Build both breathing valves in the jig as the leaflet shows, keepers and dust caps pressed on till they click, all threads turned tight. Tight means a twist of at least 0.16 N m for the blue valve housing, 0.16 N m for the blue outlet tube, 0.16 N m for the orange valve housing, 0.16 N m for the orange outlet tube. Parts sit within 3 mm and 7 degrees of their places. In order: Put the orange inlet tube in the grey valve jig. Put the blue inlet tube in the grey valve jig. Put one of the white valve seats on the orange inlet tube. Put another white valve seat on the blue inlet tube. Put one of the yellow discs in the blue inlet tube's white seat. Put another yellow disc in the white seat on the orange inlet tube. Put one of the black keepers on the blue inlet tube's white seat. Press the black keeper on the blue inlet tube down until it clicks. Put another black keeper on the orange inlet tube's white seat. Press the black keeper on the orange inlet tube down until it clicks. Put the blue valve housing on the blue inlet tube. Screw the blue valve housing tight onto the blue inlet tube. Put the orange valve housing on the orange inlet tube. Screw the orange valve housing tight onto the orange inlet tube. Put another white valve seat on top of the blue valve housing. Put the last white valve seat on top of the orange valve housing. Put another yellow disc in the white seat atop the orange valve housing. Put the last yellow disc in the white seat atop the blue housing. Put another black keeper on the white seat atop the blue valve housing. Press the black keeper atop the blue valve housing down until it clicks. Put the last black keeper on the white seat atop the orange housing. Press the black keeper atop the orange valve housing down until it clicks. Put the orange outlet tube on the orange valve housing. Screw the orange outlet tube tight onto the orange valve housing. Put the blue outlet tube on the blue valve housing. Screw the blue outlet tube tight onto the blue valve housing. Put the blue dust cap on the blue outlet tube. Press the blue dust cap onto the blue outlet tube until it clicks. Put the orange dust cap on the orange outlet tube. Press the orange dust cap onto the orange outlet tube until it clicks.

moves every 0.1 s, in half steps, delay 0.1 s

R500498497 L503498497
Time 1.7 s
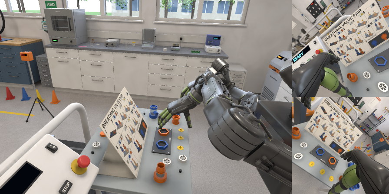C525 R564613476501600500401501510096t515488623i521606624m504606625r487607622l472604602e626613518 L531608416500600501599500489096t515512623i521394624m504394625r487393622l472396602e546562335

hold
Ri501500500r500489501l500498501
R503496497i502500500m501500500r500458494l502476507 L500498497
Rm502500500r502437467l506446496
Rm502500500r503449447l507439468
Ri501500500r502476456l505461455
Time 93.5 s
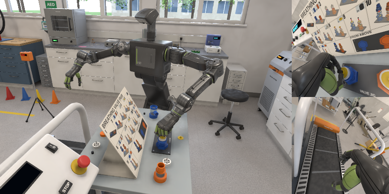C525 R376630562502600498438499422063t515507624i524586626m506586625r490541566l478539559e388601656 L523654456500600499589500545002t518465606i519441607m506456565r490458558l479459553e598576512

hold
Lt500502500i500498500
L501496502m500501503r500500502l500501502
L501490502i499499500m500501505r500500504l501502503
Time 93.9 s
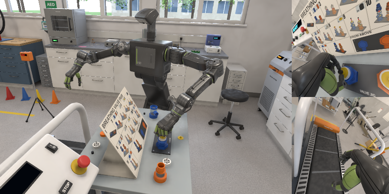C525 R376630562502600498438500422063t515507624i524586626m506586625r490541566l478539559e388601656 L523654456500600499589500545006t518468606i519438607m506456565r490458558l479459553e598576512

L500482503t500501500m500501507r500501503l501503503
L498478501m500500506l501502503
L500480500r500500502l500500502
L500488500503500500500r500500502l500500502
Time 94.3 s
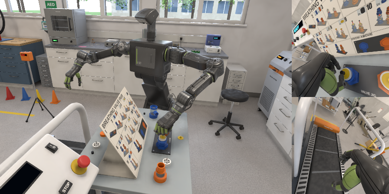C525 R376630562502600498438500422063t515507624i524586626m506586625r490541566l478539559e388601656 L523650456500600499589500545007t518469606i518437607m506457573r490459562l479462557e598575512

Lm500500501r500500502
Lr500500502l500500502
Lt500495500i501504500r500501503l500499502
hold
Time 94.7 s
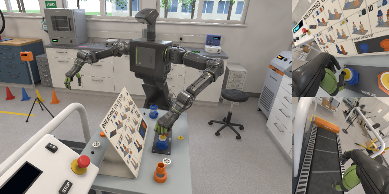C525 R376630562502600498438500422063t515507624i524586626m506586625r490541566l478539559e388601656 L523650455500600501589500545006t518468606i518438607m506457574r490459564l478461559e598575512

Li500504500
Li500504500
Li500504501
Lt500499500i501505500
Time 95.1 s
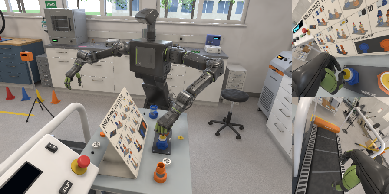C525 R376630562502600498438500422063t515507624i524586626m506586625r490541566l478539559e388601656 L523650456500600501589500545000t518464606i518443608m507457574r490460566l478461560e598575512

Lt500503500i501505500
Lt500499499i500503499
Lt501489494i502510494m500500498r500499498l501500498
Lt500496500i500502500m500500501r500499500l501500500
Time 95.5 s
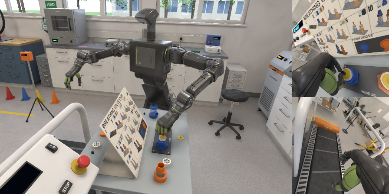C525 R376630562502600498438500422063t515507624i524586626m506586625r490541566l478539559e388601656 L523650456500600501589500545000t518462605i519449607m507457573r490460566l479461559e598575512

Lt500498501r500500501
L501500502t500497501r500500501l500500501
L501504502
L500510503t500500499
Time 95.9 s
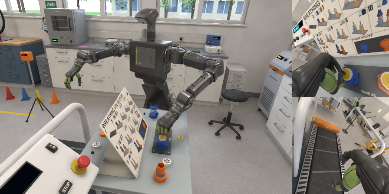C525 R376630562502600498438500422063t515507624i524586626m506586625r490541566l478539559e388601656 L523650455500600500589500545000t518460607i519448608m507457574r490460566l479461560e598575512

L500512503t500498498i501503498m500500498r500500498l500500498
L503518503t501494496i502507496m500500497r500500497
L504522505t502483490i503516490m500500497l500500497
L504528505t505475482i504522482m500500497r500500497
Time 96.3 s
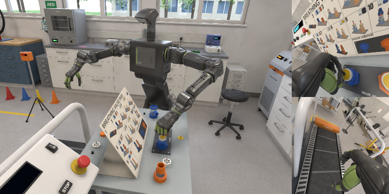C525 R376630562502600498438499422063t515507624i524586626m506586625r490541566l478539559e388601656 L522652455499600500589501545000t517460604i522451605m507457572r490460563l479461558e597576511

L507534505t505474481i502521483m500500497r500500497l501499498
L509532505500502497500i504522481m500500497l501499498
Lm500500497r500500497l501499498
Lm500500497l500500498
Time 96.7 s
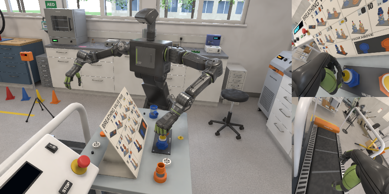C525 R376630563502600497438499422063t515507624i524586626m506586625r490541566l478539559e388601656 L522652455499600499590502544000t516459604i520450606m507457568r490460560l479460555e597577511

Li505523481m500500497r500499497l500500498
L511528504m500500497l500500498
L511516504r500499498l500499498
L511500504m500499498
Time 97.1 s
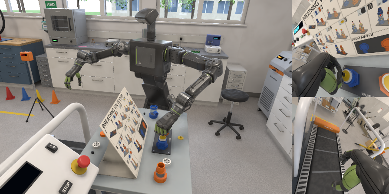C525 R376630562502600498438499422063t515507624i524586626m506586625r490541566l478539559e388601656 L522652455499600499590501544000t516459605i520450606m507457565r490459557l479459552e597576511

L511486504i505523480r499499499l500499499
L507474502t506477483i505521483m500499499l500499499e508486504
L503476503t505485490i503513490m500499500l500499500e503488500
Lt504487492i502511492m500500502r500500501l501501501e502496499
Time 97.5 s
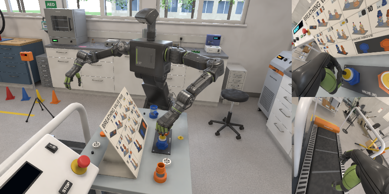C525 R376630562502600498438500422063t515507624i524586626m506586625r490541566l478539559e388601656 L523648455500600500590500544000t515458606i520450608m507455563r490458557l478458551e598574512

Lm500500503r500500502l501501502
Lt505482488i504515488
Lt505481487i504516487
Lt505483488i504515488m500500499r500499499l500500499
Lt504486490i503512490m500500497r500499497l500499498
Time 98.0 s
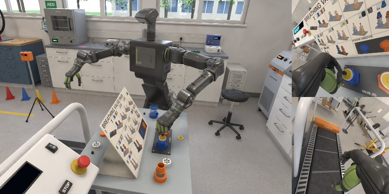C525 R376630562502600498438500422063t515507624i524586626m506586625r490541566l478539559e388601656 L523648456500600500590500544000t515458606i519450608m507456566r490458558l479459553e599574512

Lt504489493i503509493
Lt503492494i502506494m500500497r500499498l500499498
Lt503494495i502504495m500499497r500499498l500499498
Lt503497497i502502498r500499498
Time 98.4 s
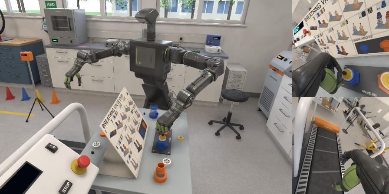C525 R376630562502600498438500422063t515507624i524586626m506586625r490541566l478539559e388601656 L523648456500600500590500544000t515458605i520449607m507455562r490457555l478458550e599574512

L498494507500502500500t502500499i501500500
L492480528500514500500t500505500i498494501m500501503r500501502l501502502
L483470552500528500500t500513502i497486502m500500507r500502507l501502506
L475474577501542502500t500516502i497482501m500501508r500503510l501503509
